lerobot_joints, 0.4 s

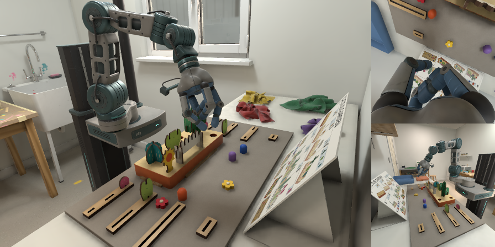R joints 48 -69 1 111 27 41 -69, 599 -92 224, 48 -19 -86, 38 92 1, 15, tips 0 -16 157, -23 0 96, 0 18 158, 16 0 125. Torso joints 545. Base. Camera 936 -580 477, -60 70 -39, 77 63 -6
{"j1.pos": 47.6, "j2.pos": -68.7, "j3.pos": 0.7, "j4.pos": 111.3, "j5.pos": 27.4, "j6.pos": 40.7, "j7.pos": -69.3, "grip.pos": 10, "thumb_x.pos": 0.0, "thumb_y.pos": -16.2, "thumb_z.pos": 157.3, "index_x.pos": -22.5, "index_y.pos": 0.0, "index_z.pos": 95.8, "middle_x.pos": 0.0, "middle_y.pos": 18.1, "middle_z.pos": 157.7, "ring_x.pos": 16.5, "ring_y.pos": 0.0, "ring_z.pos": 125.5, "t1.pos": 545.3, "forward.pos": 0.0, "left.pos": 0.0, "turn_left.pos": 0.0}

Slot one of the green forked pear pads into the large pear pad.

{"j1.pos": 50.2, "j2.pos": -66.2, "j3.pos": -1.7, "j4.pos": 111.6, "j5.pos": 26.6, "j6.pos": 47.0, "j7.pos": -63.9, "grip.pos": 10, "thumb_x.pos": 0.0, "thumb_y.pos": -16.5, "thumb_z.pos": 157.8, "index_x.pos": -23.3, "index_y.pos": 0.0, "index_z.pos": 98.7, "middle_x.pos": 0.0, "middle_y.pos": 18.2, "middle_z.pos": 157.7, "ring_x.pos": 19.9, "ring_y.pos": 0.0, "ring_z.pos": 121.0, "t1.pos": 545.2, "forward.pos": 0.0, "left.pos": 0.0, "turn_left.pos": 0.0}
